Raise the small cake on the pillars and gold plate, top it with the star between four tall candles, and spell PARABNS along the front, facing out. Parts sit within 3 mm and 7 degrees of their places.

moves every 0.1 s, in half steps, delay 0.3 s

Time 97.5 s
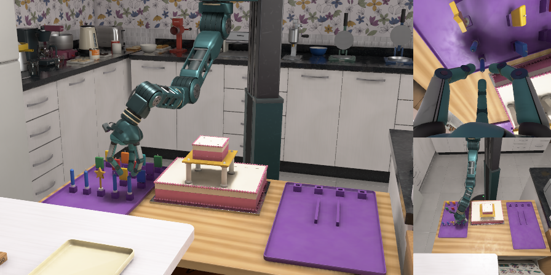C517 R442643612500600500592500539031t500476653i521512653m480512652e484593679

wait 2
R501522502t500506500i495497500m505497500
R503542500t500511500i490494500m509495500
R503538500t500509496i489493495m511494495
R500522500t500502500i498499500m501499500
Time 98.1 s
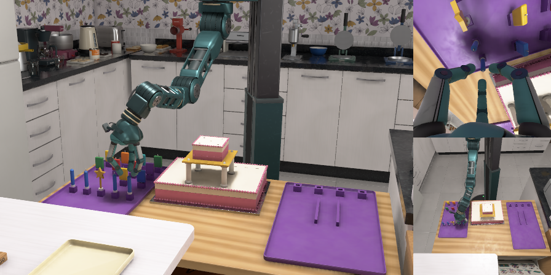C517 R442644612500600500592500539029t500478653i520512653m480511653e484593679

R500510500t500502501i499499501m502499501
Rt500511495i487492493m513493493
R500500500499500498500t500524486i471483478m529483479
Rt500526483i468482473m531482474
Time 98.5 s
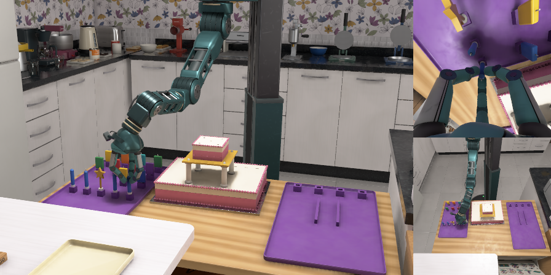C517 R442650612500600500592500539013t500485652i512507651m487507651e484594679

Rt500521487i473484479m526485480
R500496500t500518489i475486482m524486483
R500482500t500517491i477487484m522488485
R503462500t500515491i479488485m520488486
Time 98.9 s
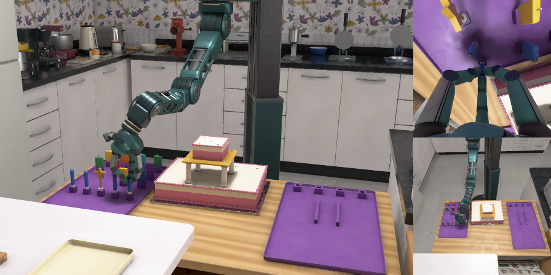C517 R442650612501600500592500539005t500490651i510506651m491505650e484594680

R510438500500498500500t500515492i480488486m519489487
R524422499500494500500t500514492i481489487m518490488
R544416499500486500500t500513493i482490488m517490489
R562420498500480500500t500512493i483490489m516491489
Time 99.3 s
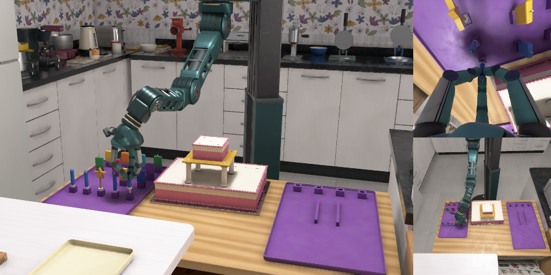C517 R443643612500600500592500540006t500489651i510506651m490506651e484594679

R572426498503476500500m516491490
R579430497502476499500t500512494i483490490
R583434496502476499500
R584438498500476500500
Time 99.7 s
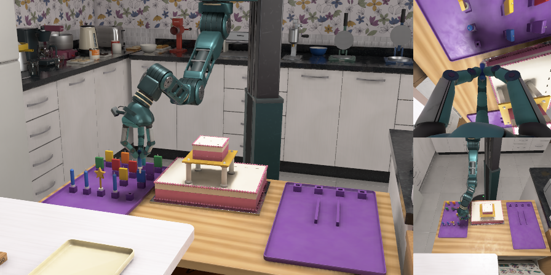C517 R455625611500600500586500551006t500489651i510506651m490506651e489594678

R586440497500476500500t500511494i484491490m515492491
R588444496502476499500t500510495i485492491m513493492
R589444494502474499500t500509495i486492492m512493493
R590446496502474499500i487492492
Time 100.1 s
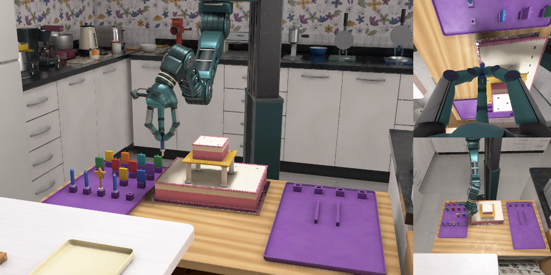C517 R471613611500600499576501564006t500489651i510506652m490506651e495594676

R590450496500476500500t500508496i488493493m511494494
R592458498500478500500
R586472497500482497500
R573492497500486497500
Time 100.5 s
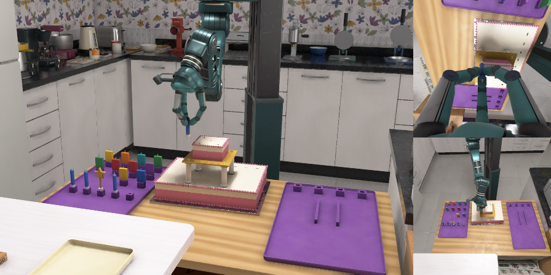C517 R491601610500600500563500578007t500489651i510506652m490506651e504590672

R550516497500492500500i489493493
R529534498500496500500
R513534500
R504524502
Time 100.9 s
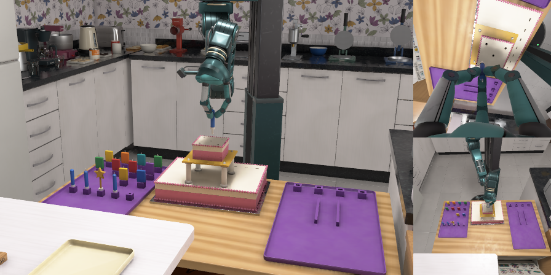C517 R509598609500600500552500585007t500489651i510506652m490506651e515588670

R500510500
R500504500
hold
hold
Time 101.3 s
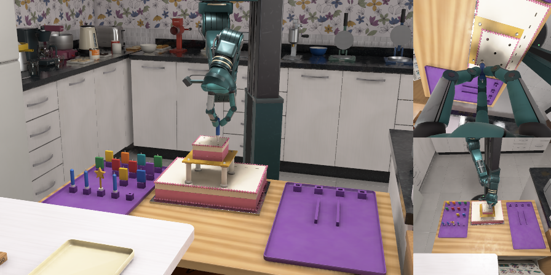C517 R511603609500600500552500586007t500489651i510506652m490506651e516591672

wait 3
R500502500
R503506500501500502500
R501512502
R500518500
R500512500
R500504500
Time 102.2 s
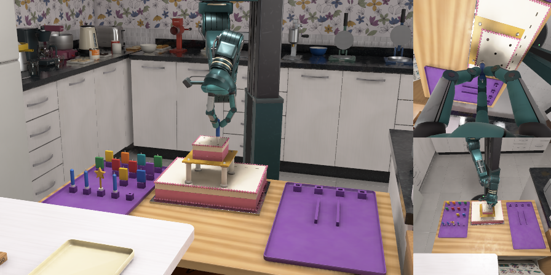C517 R511604609500600500552500586007t500489651i510506652m490506651e516592673

hold
hold
R500510500
R500518500
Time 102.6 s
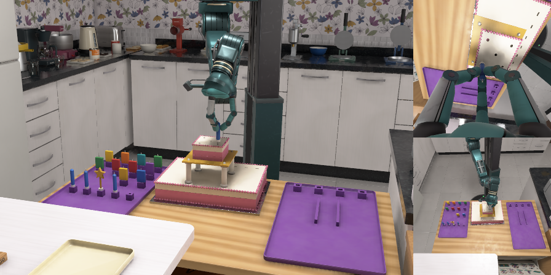C517 R511606609500600500552500586007t500489651i510506652m490506651e516592673

R498518501
R500514500
R500508500
hold
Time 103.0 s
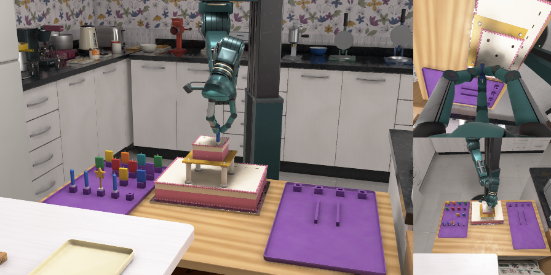C517 R511609609500600500552500586007t500489651i510506651m490506651e516594674

Ri488493493
hold
Rt500506497i490494495m509495495
Rt500502499i497498498m503498498
Rt500499500i501500500m499500500
Rt500499500i501501500
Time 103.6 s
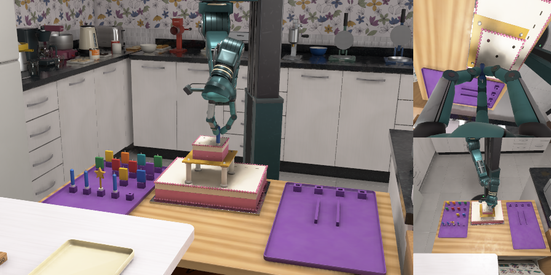C517 R511609609500600500552500586007t500488651i510506651m490506651e516594674

Rt500498500i501501500m499501500
Rt500498500i502501500m498501500
Rt500494500i505503500m495503500
Rt500491501i507504501m492505501
Ri507504501
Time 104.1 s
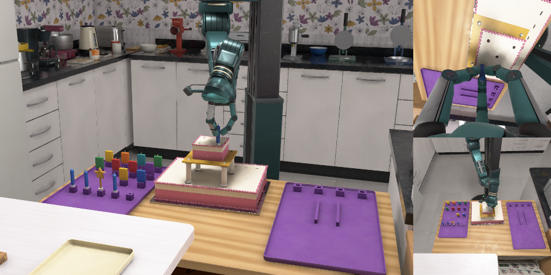C517 R511610609500600500552500586011t500486652i512507652m488507651e516594675

hold
Rt500498500
hold
R500494500
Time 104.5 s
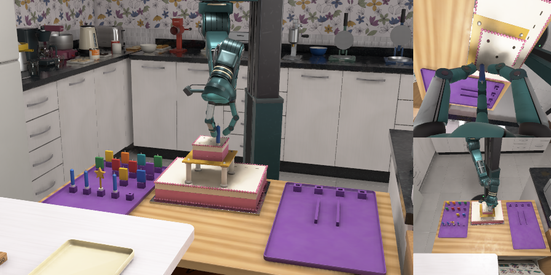C517 R511610609500600500552500586028t500478653i519511652m481511652e516594675

R500466500
R497440500
R486440501
R468458504500502500500
R441490505498508501500
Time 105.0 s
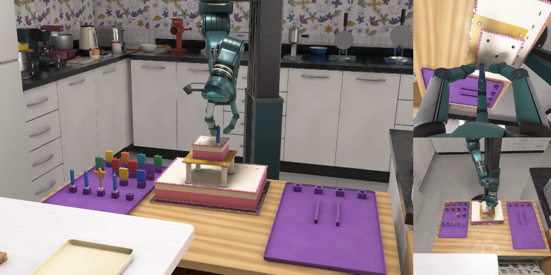C517 R511605609500600500552500586031t500476652i520512653m480512652e516591672

R416520506497514502500
R406542509497516502500
R406550509497518502500
R409556510495520504500
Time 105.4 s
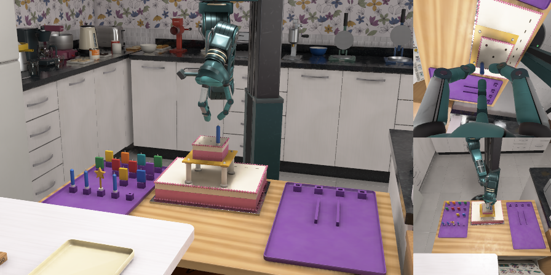C517 R502599610499600499555501583031t500476652i520512653m480512652e510590671

R411558508494522502500
R411558508494522502500
R411556508494520502500
R411558508495520504500
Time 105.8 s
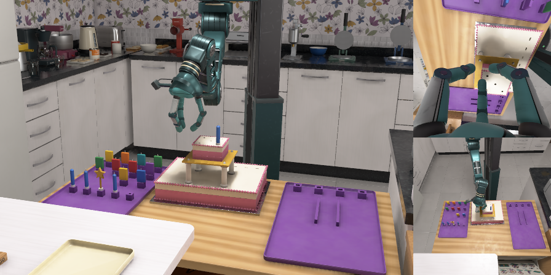C517 R484608611497600497565504576031t500476652i520512653m480512652e503595676

R411558508495520504500
R409556507494520502500
R411556508494520502500
R412556507494520502500
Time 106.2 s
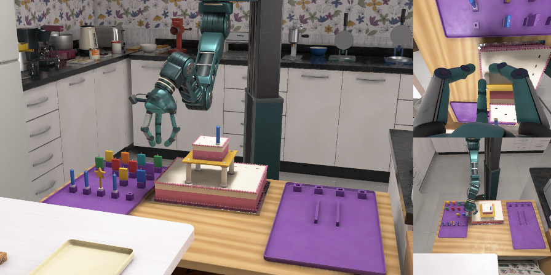C517 R464621613495600494576507565031t500476652i520512653m480512652e494600682

R416554506494516502500
R429544507494512502500
R444536506
R462524504
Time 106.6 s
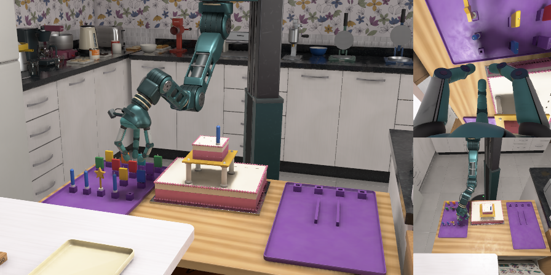C517 R445633614493599491585510552031t500476652i520512653m480512652e487602685

R478514501498502501500
R490506500
hold
R498500501
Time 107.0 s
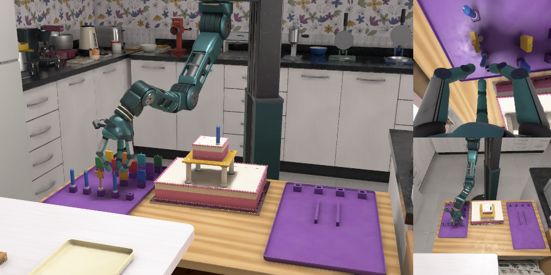C517 R431642615492599489587512547031t500476652i521512653m480512652e481601687

hold
R501500502
hold
hold
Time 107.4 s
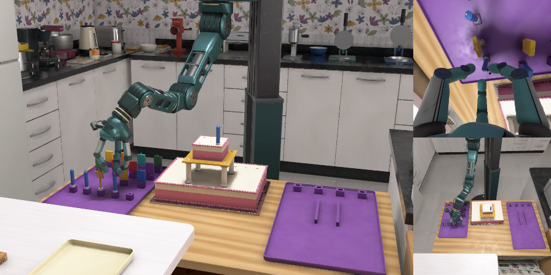C517 R430642615492599489588513547031t500476652i521512653m480512652e481601687

hold
R501522502t500506500i495497500m505497500
R501542502t500511500i491495500m509495500
R501540502503500500500t500508497i489494495m510494495
R500522500t500501500i498499500m501499500
R502510499t500502501i498499501m502499501
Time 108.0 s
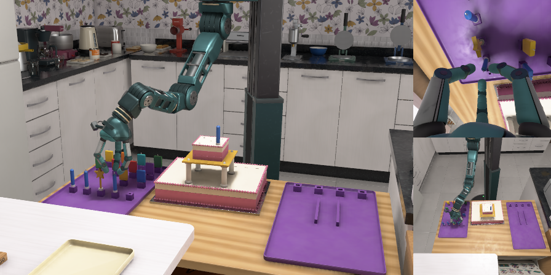C517 R431646615492599489588512547025t500479653i518511653m482511653e481602688

Rt500512495i487492493m513493493
R500500500t500525486i471483478m529483478
Rt500528481i467481470m533481471
Rt500523485i472484477m528484478
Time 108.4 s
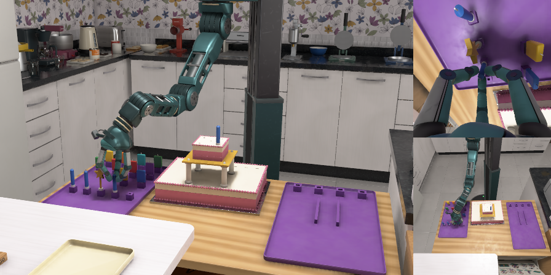C517 R431650615492599490588512547012t500486652i512507652m488507652e482602688

R500496500t500521487i474485480m526485481
R500480500t500520488i476486482m524486482
R502462499497500500500t500519489i477486483m523487483
R511442501491498502500t500518489i478487484m522487484
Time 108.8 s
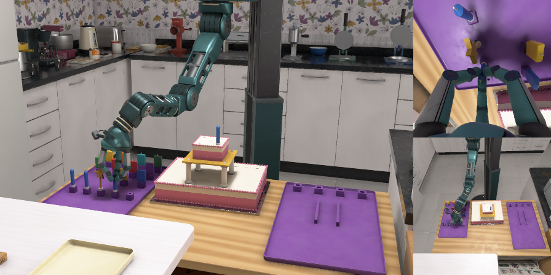C517 R431650615492599490588512547005t500489651i509505650m491505650e482602688

R524430504486494505500t500518490m521487485
R545426506486486505500t500517490i479488485
R565428508491480505500m520488486
R577434509495476504500i480488486
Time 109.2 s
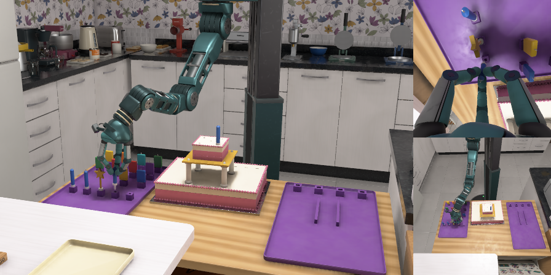C517 R432641615491598485587515547006t500488651i509505650m490506650e483604690

R585440508496474505500
R589446507498474504500
R592450508500474503500
R592452508502474503500t500516491i481488487m519489487
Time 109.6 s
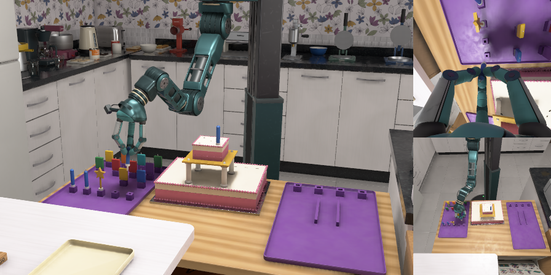C517 R447625617490597477578522558006t500488651i509505651m490506650e489609692

R593456509504474502500
R595456508506474501500
R595454505507472502500
R593454506508472501500
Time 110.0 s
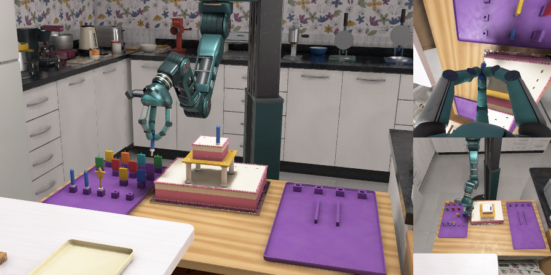C517 R466615619491596475565525572006t500488651i510506651m490506650e497610691

R593456506508474501500i481489487
R595458508510474500500m518489488
R595462508512474499500
R590472506513478497500
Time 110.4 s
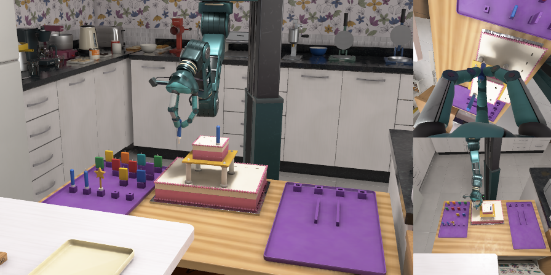C517 R484606620494597477550523583006t500488651i510506651m490506650e502607687

R583486506515484496500
R562508505514490495500
R540526502512496496500
R518528501510498497500
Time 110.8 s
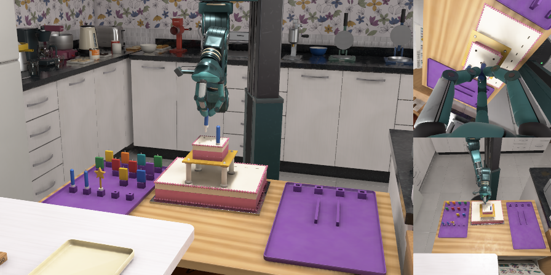C517 R507598623498599486533514593006t500488651i510506651m490506651e514600679

R506520501
R500512500
hold
hold
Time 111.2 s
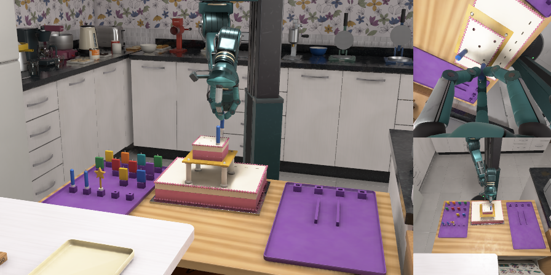C517 R515602623500600494529506595006t500488651i510506651m490506651e516601680

hold
hold
Ri482489488m518489488
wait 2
R498502501496500498500
R497504502492500496500
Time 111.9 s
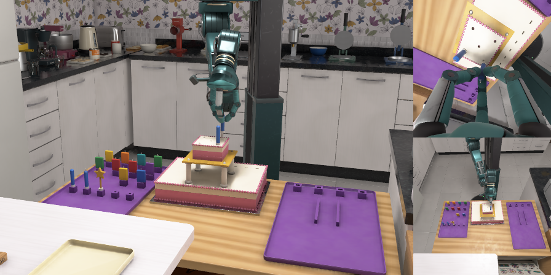C517 R515603623500600494529506595006t500488651i510506651m490506651e516601681

R498504504
R500506503
R500510500
R500514500
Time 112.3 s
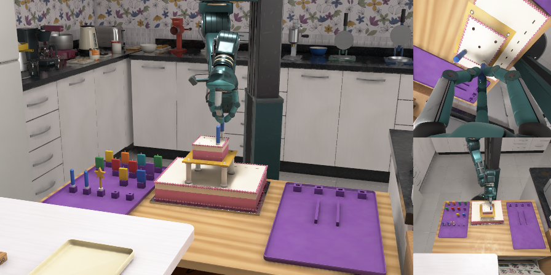C517 R514604624502600490530509595006t500488651i510506651m490506651e515603682

R500510500
hold
hold
R500510500
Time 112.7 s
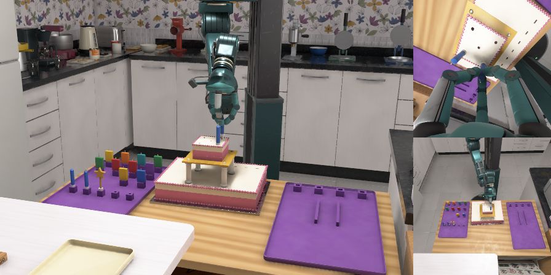C517 R514606624502600490530509595006t500488651i510506651m490506651e515604683

R500518500
R500518500
R500514500
R500508500
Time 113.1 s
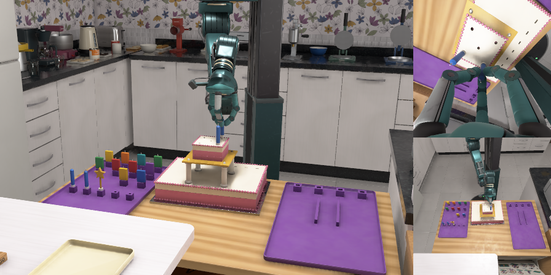C517 R514608624502600490530509595006t500488651i510506651m490506651e515606685

hold
hold
Rt500512494i486491492m514491492
Rt500504498i495497497m505497497
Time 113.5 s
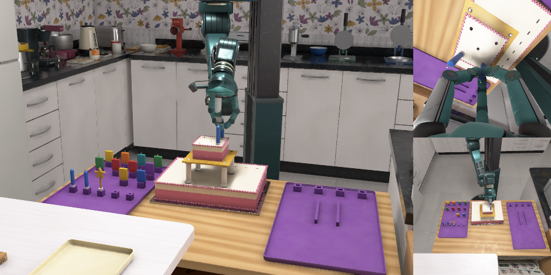C517 R514609624502599490530509595006t500488651i510506651m490506651e515606685

Rt500499500i501500500m499500500
Rt500499500
Rt500498500i501501500m499501500
Rt500498500i502501500m498501500
Rt500494500i506503500m495503500
Rt500492501i508505501m492505501
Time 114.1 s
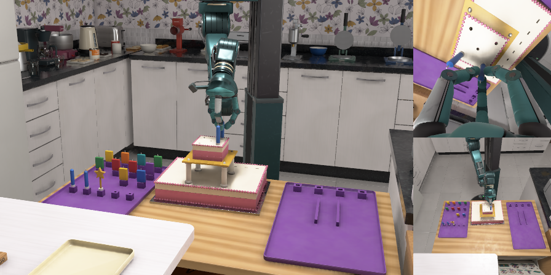C517 R514610624502600490530509595010t500486652i511506651m489507651e515606686

R500500500
hold
R500494500t500498500i502501501
R500466500
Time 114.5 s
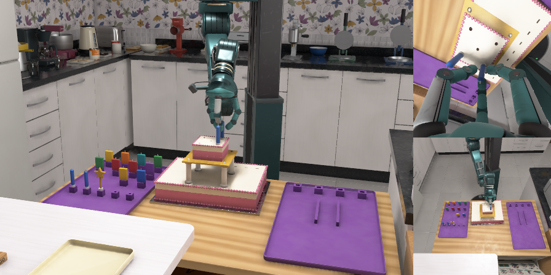C517 R514610624502600490530509595026t500478652i518510652m481511652e515607686

R496440501
R477444500500502500500
R454466500500506500500
R424496500500516500500
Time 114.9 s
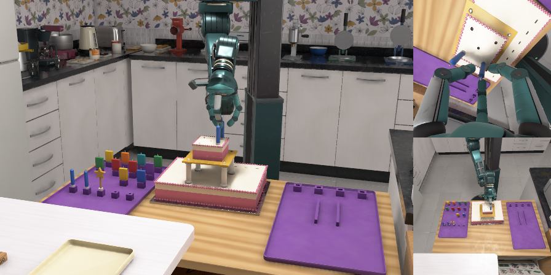C517 R514603624502599490530509595030t500476652i520512653m480512652e515603682

R404518501498526501500
R398532503498532501500
R400538501498536501500
R404538501497538502500
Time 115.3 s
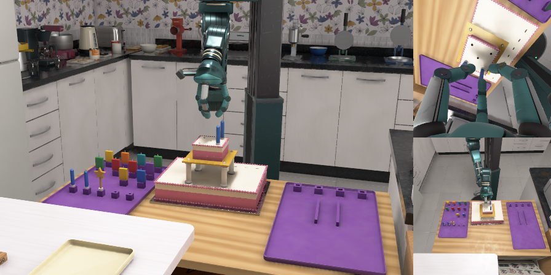C517 R502600623501599490538509592030t500476652i520512653m480512652e510600679

R404538501497538502500
R404536501495538504500
R403538502495538504500
R403538502496538501500
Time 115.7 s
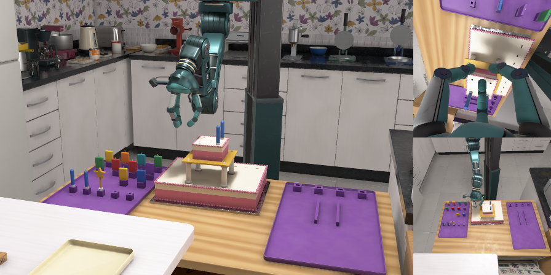C517 R478609623497599488563511577030t500476652i520512653m480512652e499605685

R403536502496538501500
R404536501494538502500
R404538501494538502500
R404536501494538502500
